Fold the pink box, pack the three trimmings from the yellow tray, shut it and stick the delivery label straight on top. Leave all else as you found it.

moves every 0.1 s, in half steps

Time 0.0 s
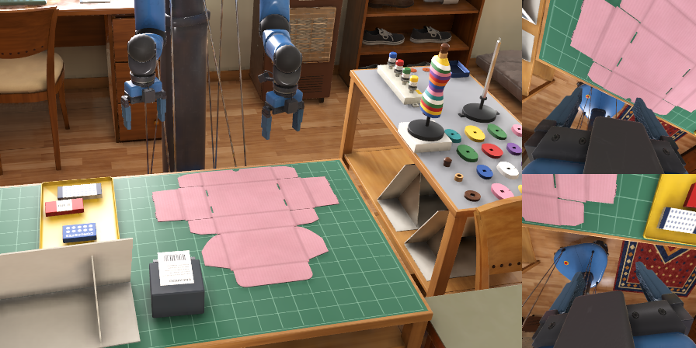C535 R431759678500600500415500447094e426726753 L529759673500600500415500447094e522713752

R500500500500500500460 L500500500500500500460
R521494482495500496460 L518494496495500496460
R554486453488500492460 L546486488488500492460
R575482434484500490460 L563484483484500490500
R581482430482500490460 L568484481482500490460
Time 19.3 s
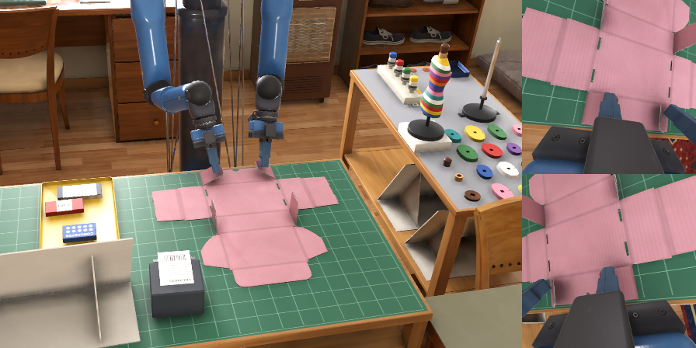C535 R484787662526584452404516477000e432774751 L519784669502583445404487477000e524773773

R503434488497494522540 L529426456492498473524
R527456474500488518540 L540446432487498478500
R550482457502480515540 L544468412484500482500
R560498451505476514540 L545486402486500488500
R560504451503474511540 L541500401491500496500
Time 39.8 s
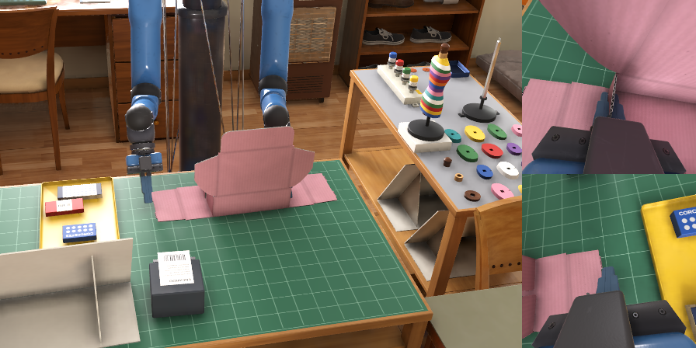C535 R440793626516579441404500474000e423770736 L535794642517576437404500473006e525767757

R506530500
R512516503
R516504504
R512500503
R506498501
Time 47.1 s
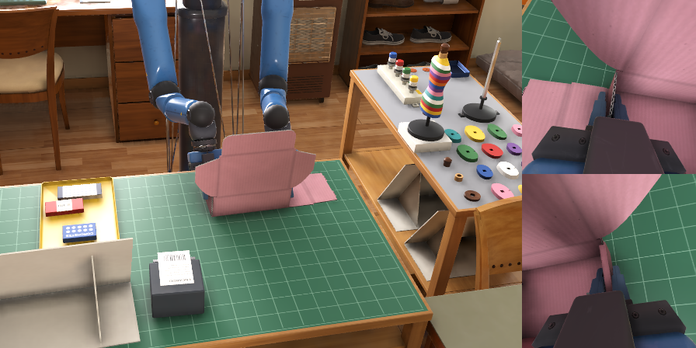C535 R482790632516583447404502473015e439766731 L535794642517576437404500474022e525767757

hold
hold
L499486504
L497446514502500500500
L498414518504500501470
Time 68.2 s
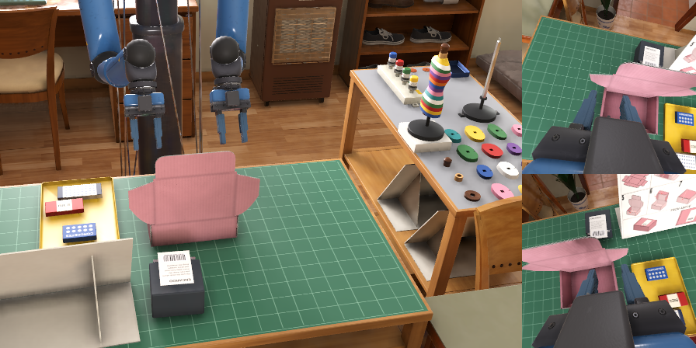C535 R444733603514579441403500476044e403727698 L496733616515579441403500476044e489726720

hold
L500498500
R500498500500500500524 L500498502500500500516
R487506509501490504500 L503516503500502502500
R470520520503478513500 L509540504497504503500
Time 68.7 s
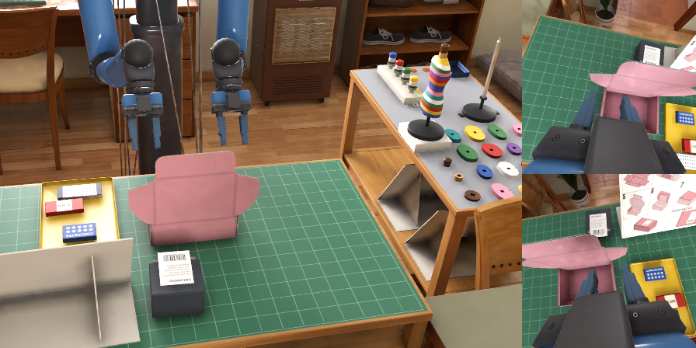C535 R442734604515580442404497471044e402727699 L497736616513579440403499477044e490727720

R461528525504470517500 L511552505497504505500
R460530529504468517500 L513554505497504505500
R460530529504470517500 L513556505497506505500
R460530527504470517500 L513556505497506505500
R461530525504468517500 L511556505497504505500
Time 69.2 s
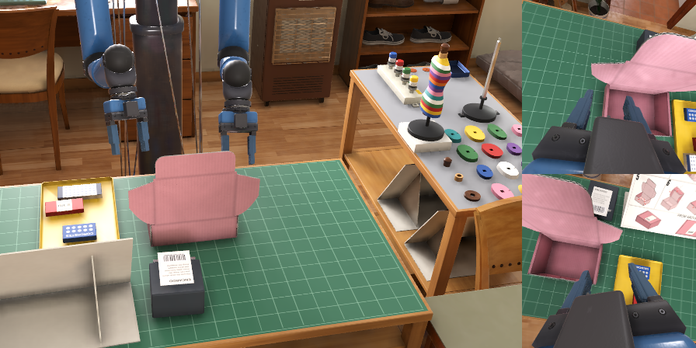C535 R431742612518585450419484444068e395730706 L500751617506578437402494482060e492730729

R460532527506468518500 L511554505497504505500
R458530527506470518500 L511554505497506505500
R458530527504470517500 L513554505497504505500
R458530527504468517500 L513556505497504505500
R458530529504468517500 L513554505497506505500
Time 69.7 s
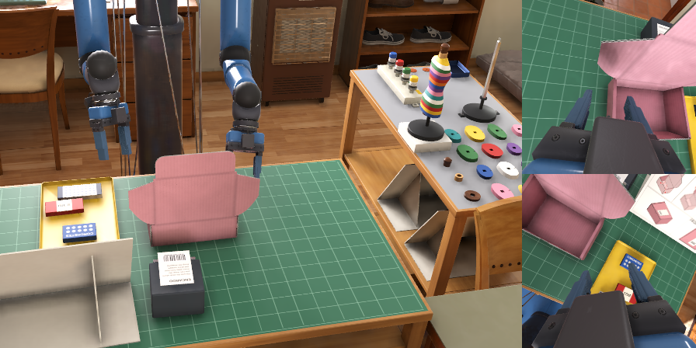C535 R420751619517590459443475421068e391732712 L504767618500576435402488487060e493731734

R458528527504470517500 L511554505499506506500
R458530527504470517500 L511554505499504506500
R458530527504470517500 L509546504497502503500
R458530527506470518500 L503534503
R458528527506468518500 L500520502
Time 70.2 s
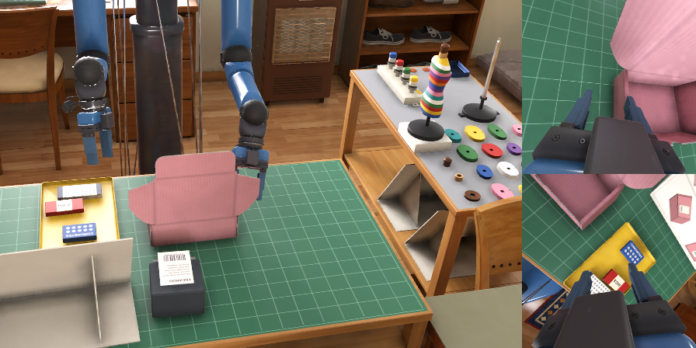C535 R408759626513594467474472408068e388733718 L506779619495575434402484490060e494732736

R458528527504468517500 L500512500
R458530527504470517500 L500514500
R456530526504470517500 L500518500
R457530522504470517500 L500520500
R459532523506470518500
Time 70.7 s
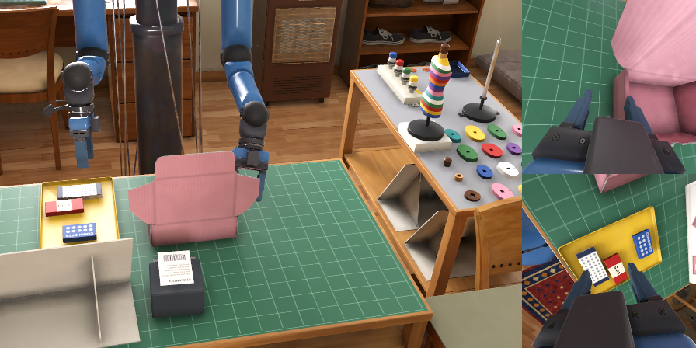C535 R396767634506596474507473404068e386734725 L506779619494574432402483490060e494732736

R464540520510474517500
R473552518515478514500
R482564514523486508500
R492576508528494505500
R497558503522498503500
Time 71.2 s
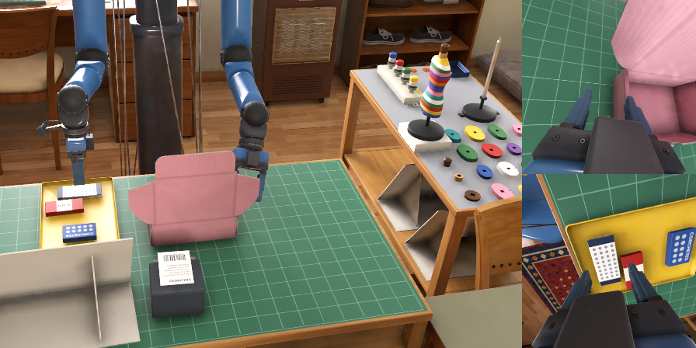C535 R390784639501600493523493403068e386734723 L506779619494574433402483490060e494732736

R500524500510500500500
hold
hold
hold
hold
R503502497
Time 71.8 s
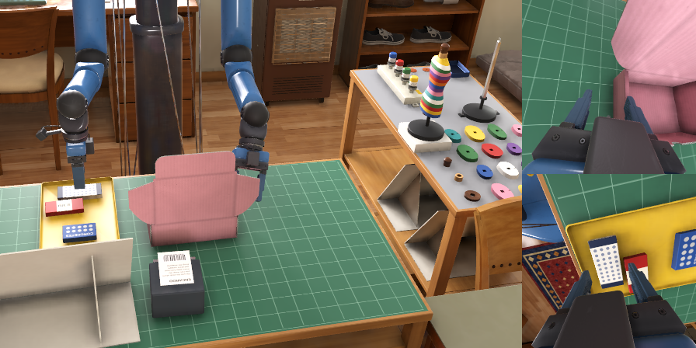C535 R390785639501600495523495403068e386733721 L506779619494574432402483490060e494732736

R503502495
hold
hold
R523522506506498501496
R542544512512498501500
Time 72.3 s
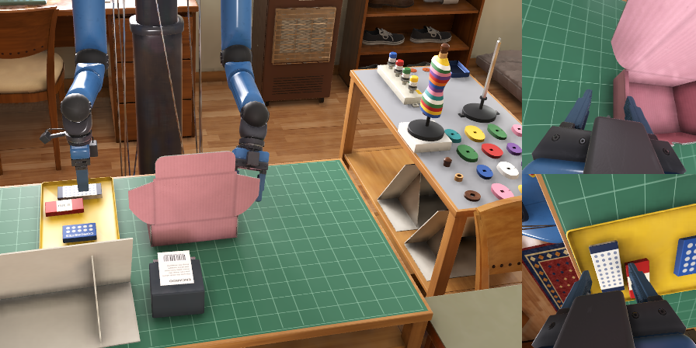C535 R394789640500600498523498403068e386733720 L506779619494574432402483490060e494732736

R531550508
R511546499
R502528499
R500508498
hold
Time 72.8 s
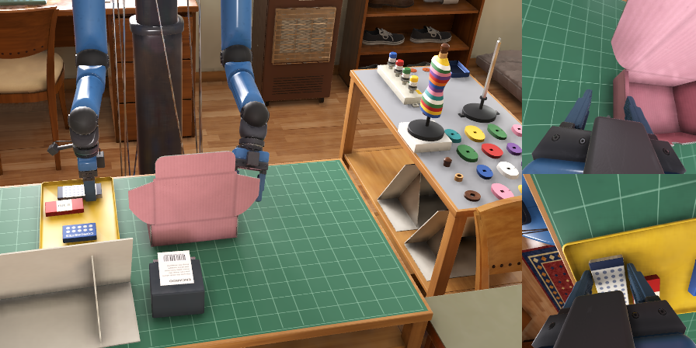C535 R397796640500600500523500403064e387733719 L506779619494574432402483490060e494732736

R500500498500500500460
R500500498500500500460
R500502498502500500490
R501502496502500500490
R501502496500500500490
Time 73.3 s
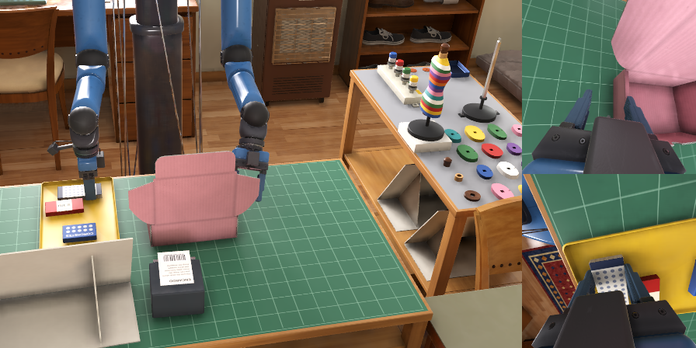C535 R397796640500600500523500403054e387733719 L506779619494574432402483490060e494732736

hold
hold
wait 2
R501456496492500500500
R502412492484500498500
R511406490482500498500
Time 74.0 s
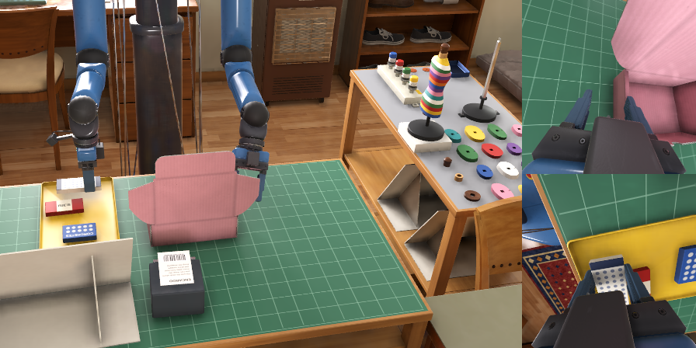C535 R397786640501600493523493403054e387734722 L506779619494574433402483490060e494732736

R526422486484500498500
R551448477490500498500
R576474467
R592492463
R598500462
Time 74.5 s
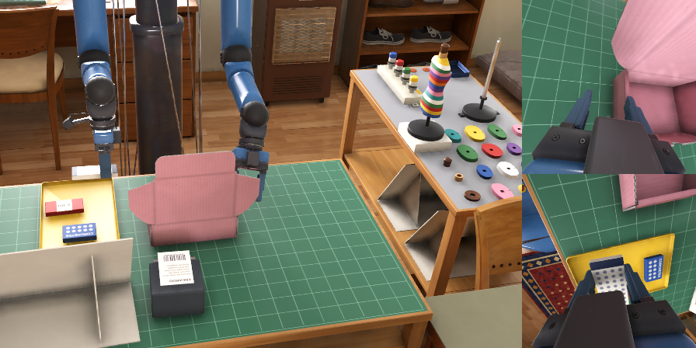C535 R412774634502599485523485404054e389733717 L506779619494574433402483490060e494732736

R600500463
R600500463
R600500463
R600502461500500498500
R600502461
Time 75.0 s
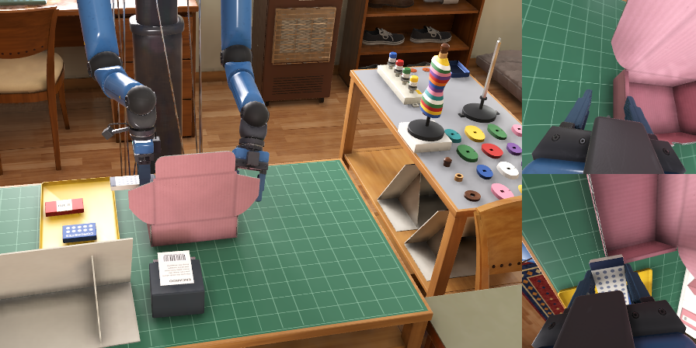C535 R440774624502599486523486404054e401728701 L506779619494574433402483490060e494732736

R600500461500498498500
R600500463
R595504464500500498500
R579518470504500499500
R559540477506500499500
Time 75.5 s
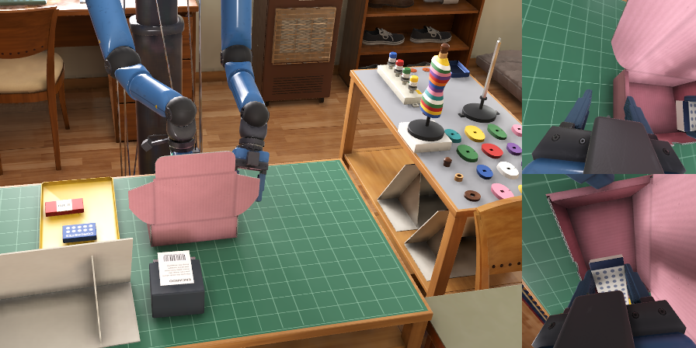C535 R466776615503599488524487404054e417717686 L506779619494574433402483490060e494732736

R530568487508500500500
R507586496510500500500
R498580500508500502500
R499564498504500501512
R499536498
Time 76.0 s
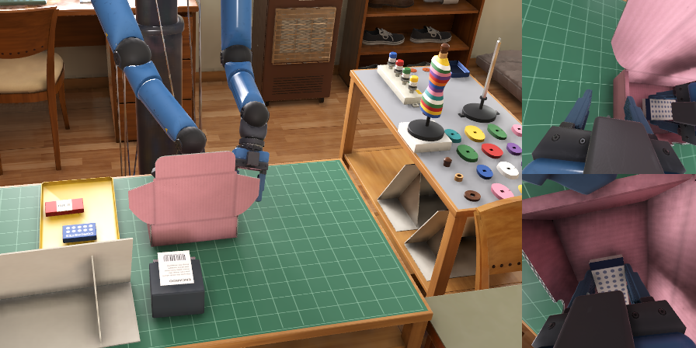C535 R470795614501600495524495403054e425705676 L506779619494574433402483490060e494732736

hold
hold
R499502498
R499502498502500500500
hold
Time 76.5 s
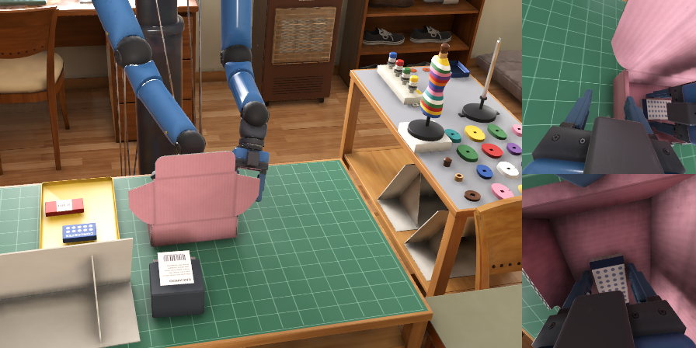C535 R469796614501600495524495403066e426704675 L506779619494574432402483490060e494732736

hold
hold
R500502498
R500498498
R501476496496500499500
R501452496494500499500
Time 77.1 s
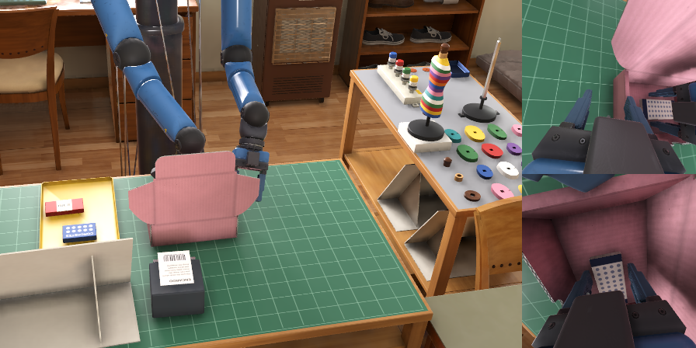C535 R470792614502600493524493403066e424707677 L506779619494574433402483490060e494732736

R499440496494500499503
R493432496492500498500
R482428498490500498500
R452446501
R419478505498500501500
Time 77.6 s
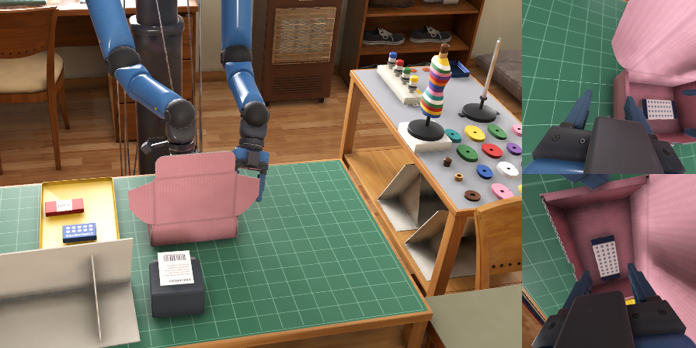C535 R462775614504599486524486404066e416717686 L506779619494573432402483490060e494732736

R402500507
R395504507
R395504507500502502500
R397504508
R397504508
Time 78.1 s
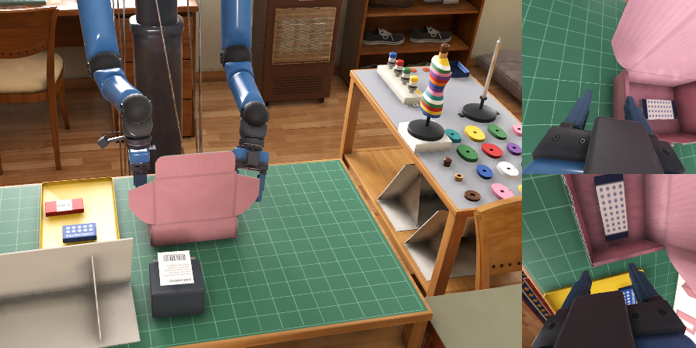C535 R433775617503599485523485404069e401726696 L506779619494574432402483490060e494732736

R397504508501500502500
R397504508499500504500
R397504508
R397504508
R397502508501502502500
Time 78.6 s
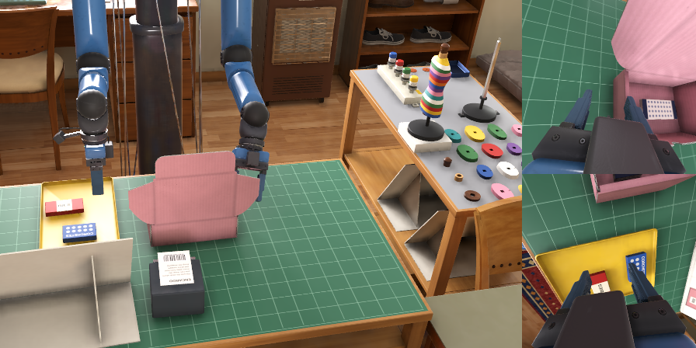C535 R404776620502599485523485404069e391730705 L506779619494574432402483490060e494732736

R399506508
R405510508501500502500
R426530507510500502500
R451556506518500502500
R477550503516500502500
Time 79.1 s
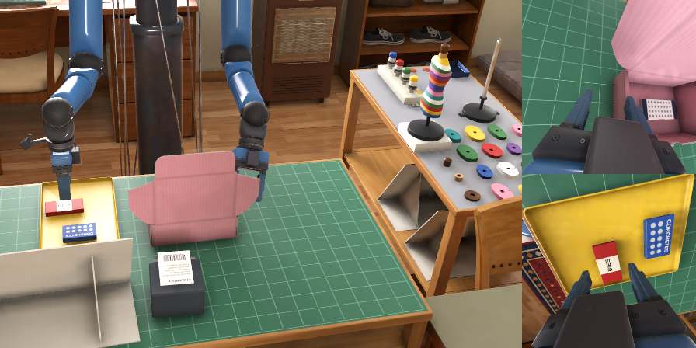C535 R384784622501600494523494403069e385731706 L506779619494574432402483490060e494732736

R494522501
hold
hold
hold
hold
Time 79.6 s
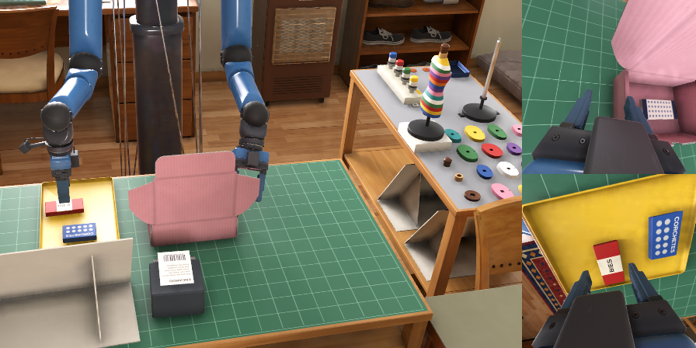C535 R384785622500600495523495403069e385730705 L506779619494574432402483490060e494732736

R498526493506496499492
R496550493510494500500
R498552493508496500500
R501540496
R500522498
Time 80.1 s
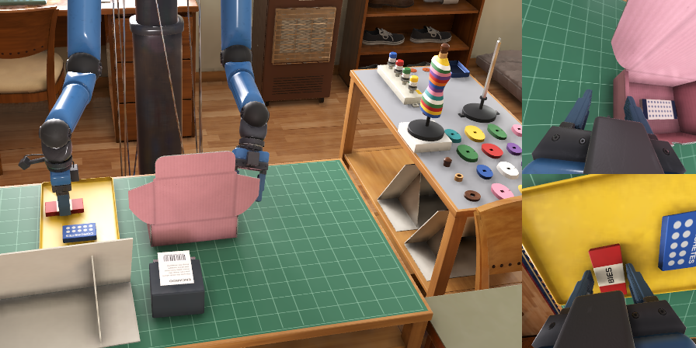C535 R383796621500600501526500403061e385729700 L506779619494574433402483490060e494732736

hold
hold
R500502498500500500460
R500502498500500500460
R500502498500500500460
hold
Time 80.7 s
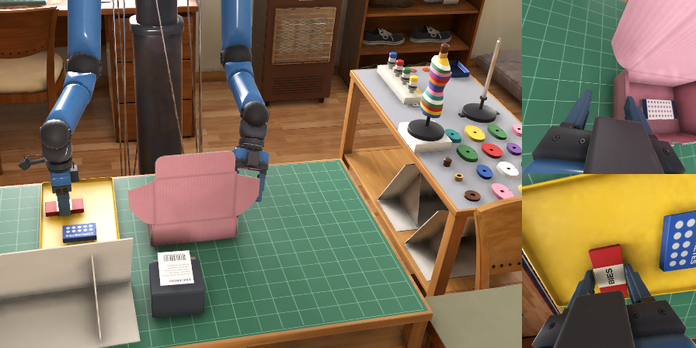C535 R383796621501600500526500403050e385729701 L506779619494574432402483490060e494732736

R500502498500500500460
R500502498500500500490
R500502498502500500490
R500502498502500500490
hold
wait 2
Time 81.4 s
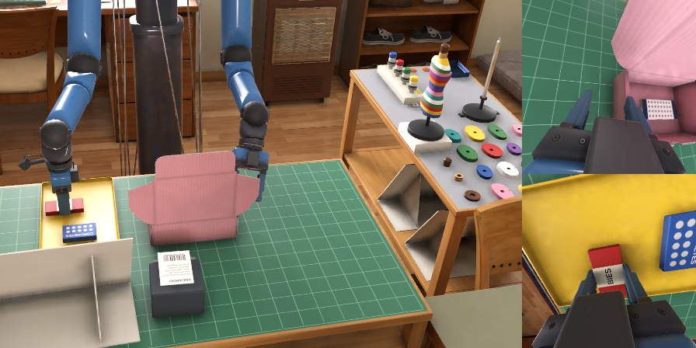C535 R383796622500600500526500403049e385729700 L506779619494574432402483490060e494732736

hold
R501456496491500502500
R504412493481500502500
R513404491482500500500
R527420492486500499500
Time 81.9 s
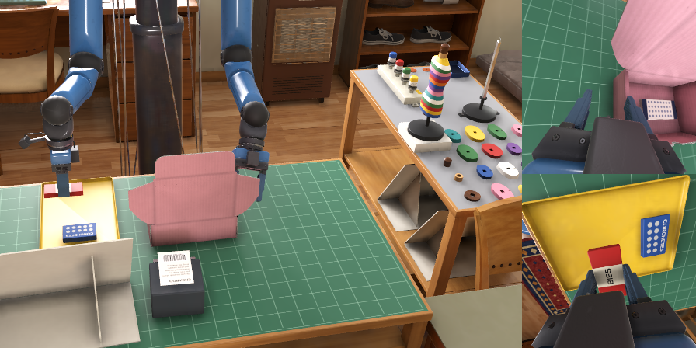C535 R385779621500599488526489404049e385731706 L506779619494573432402483490060e494732736

R554448489490500500500
R582476485
R598492485
R604500487500500498500
R607500485
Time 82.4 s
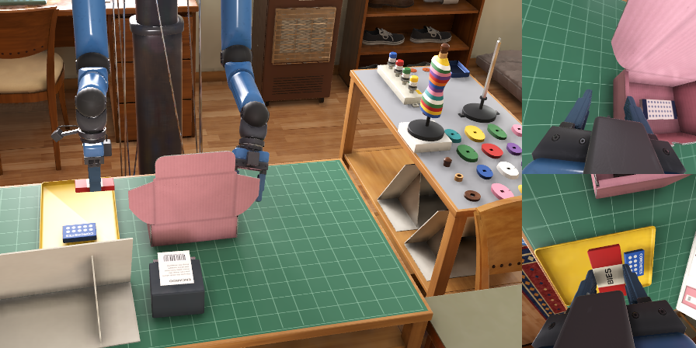C535 R409774618500599485526486404049e391730704 L506779619494574433402483490060e494732736

R607500485501500496500
R606500487501502496500
R606502487
R606502487500500498500
R604500486501500496500
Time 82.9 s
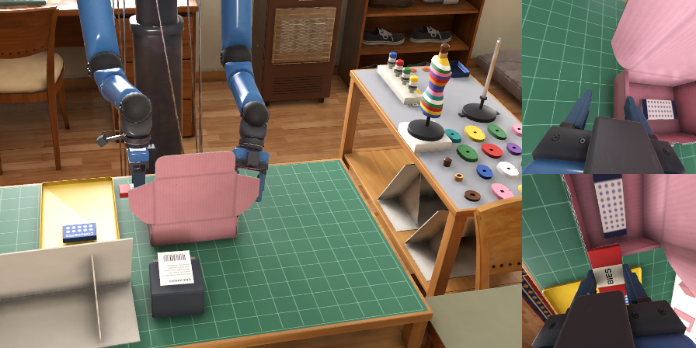C535 R438774615502599486525486404049e401726695 L506779619494574433402483490060e494732736

R604500486
R604502486
R598508487502500499500
R585520490504500499500
R553550494508500500500
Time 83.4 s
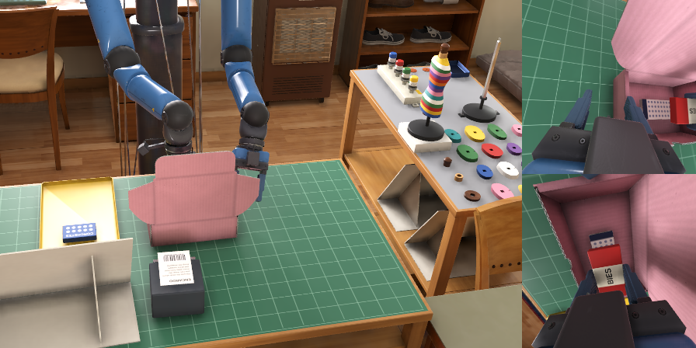C535 R464777613502599488524488404049e416717685 L506779619494574433402483490060e494732736

R521576499512500501500
R502576499510500500500 L500516502
R499560498506500499513
R496534499
R498512500
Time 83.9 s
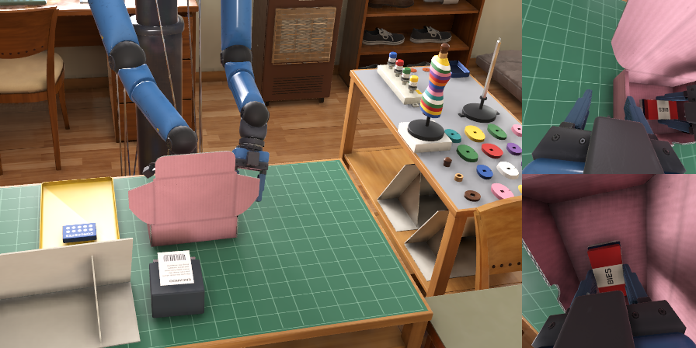C535 R465792613502600495524495403049e421710678 L506779619494574432402483490060e494732736

hold
hold
hold
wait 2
R503460495494500499500
R503420495488500497505
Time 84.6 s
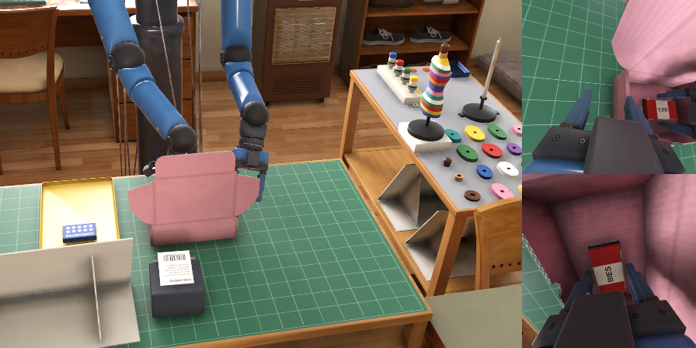C535 R465789612502600493524493403062e419712680 L506779619494574432402483490060e494732736

R483422492490500500500
R458444486492502500500
R432470477
R408494473
R396504470
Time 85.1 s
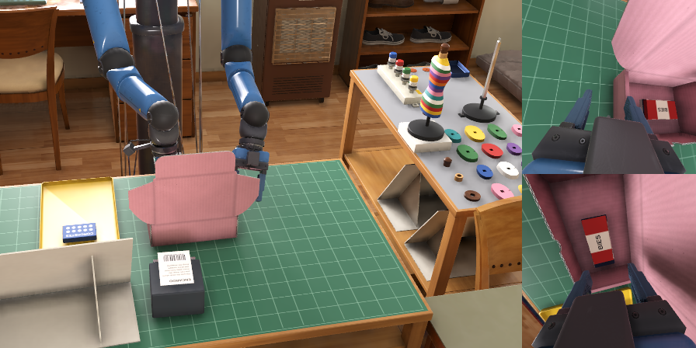C535 R451775608503599486523486404067e410719686 L506779619494573432402483490060e494732736

R396504470500500502500
R398504471
R400502471
R398502471498500501500
R398504471
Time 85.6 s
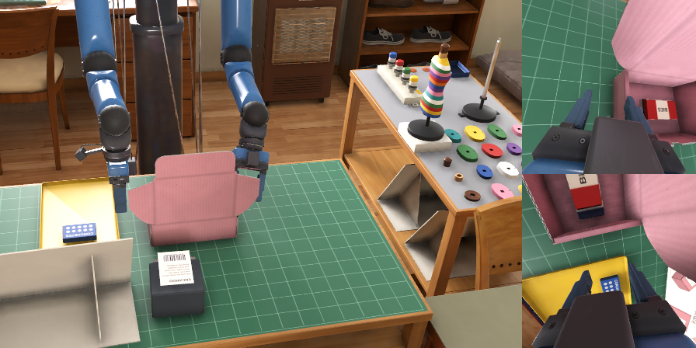C535 R422776601503599485524485404067e398722685 L506779619494573432402483490060e494732736

R402506472500502502500
R406510473501502502500
R427534480510500502500
R453558489518500502500
R478546497516500502500
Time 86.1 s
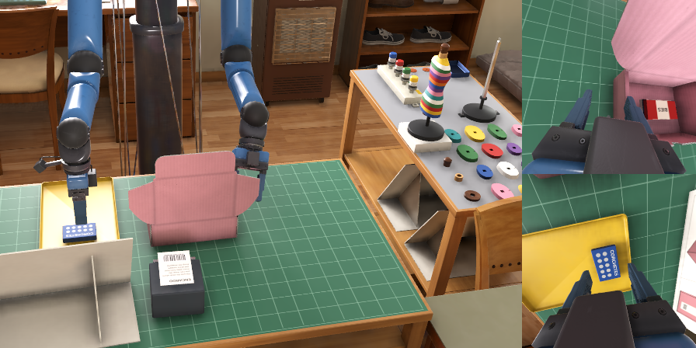C535 R400783595502600492523492403067e391718678 L506779619494573432402483490060e494732736

R494518499
hold
hold
hold
hold
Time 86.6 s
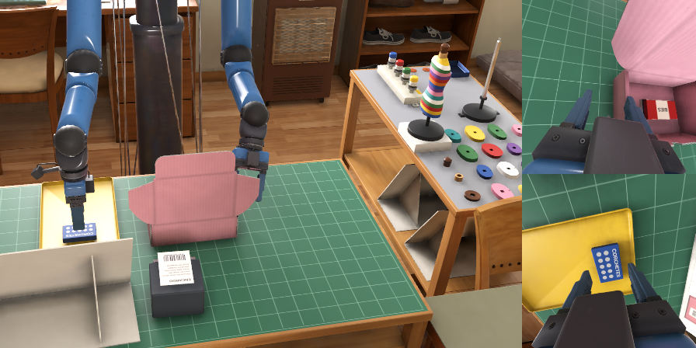C535 R399785595501600495523495403067e391717677 L506779619494573432402483490060e494732736

R500526500506502501500
R500550500510502502500
R500552500508500502500
R500540498
R500522498
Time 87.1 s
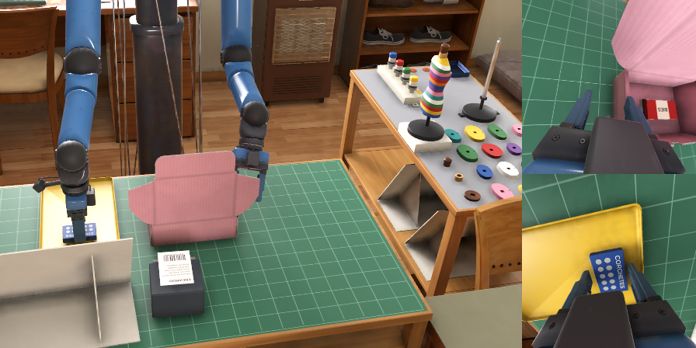C535 R399795596500600500523500403067e392712671 L506779619494573432402483490060e494732736

hold
R500502500
R500502500500500500460
R500502498500500500460
R500502498500500500460
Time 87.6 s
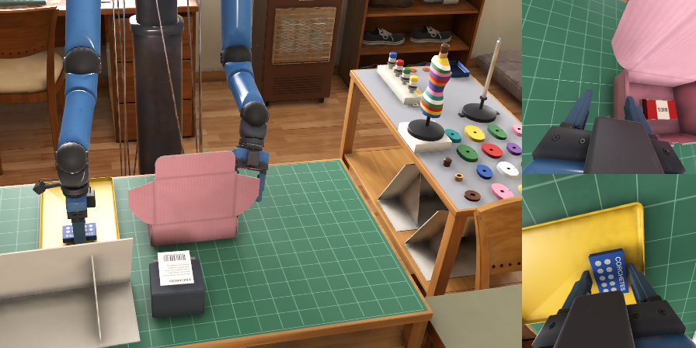C535 R399796596500600500523500403067e392713671 L506779619494573432402483490060e494732736

hold
R500502498502500500460
R500502498502500500490
R500502498500500500490
R500502498500500500490
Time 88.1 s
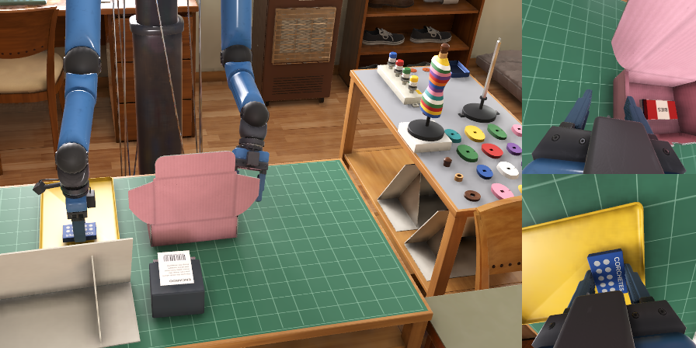C535 R399796596500600500523500403054e392712671 L506779619494573432402483490060e494732736

hold
hold
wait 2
R501466494494500499500
R501430494486500499500
R507416498484500498500
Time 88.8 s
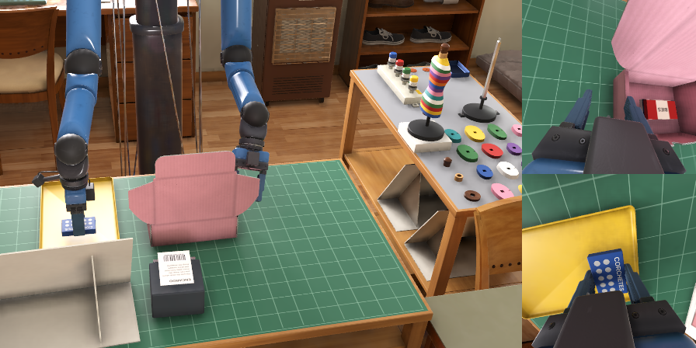C535 R399788595501600495523495403054e391717676 L506779619494574432402483490060e494732736

R515418499484500498500
R536436503488500499500
R563464511494500499500
R583484516
R594496521
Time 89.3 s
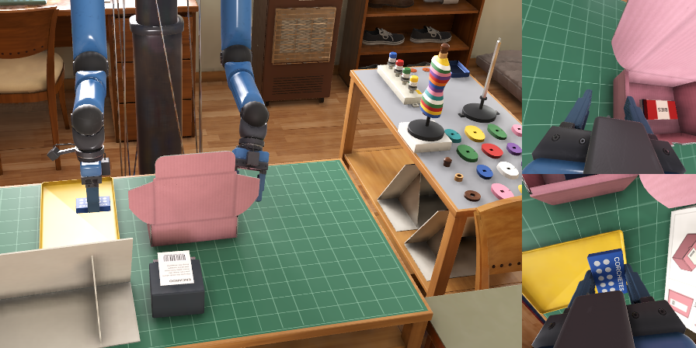C535 R412774598502599485522485404054e395721684 L506779619494573432402483490060e494732736

R600500522500498498500
R599502524
R597502524
R597500524
R599500524
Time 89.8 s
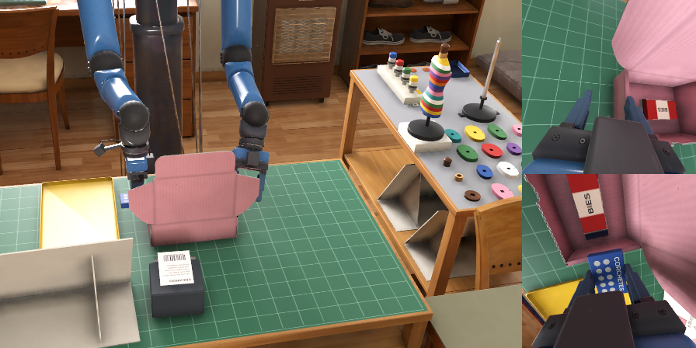C535 R439774605502599485523485404054e405721686 L506779619494573432402483490060e494732736

R599502524502498499500
R598502522
R593506523502500499500
R572526518506500499500
R541554510512500501500
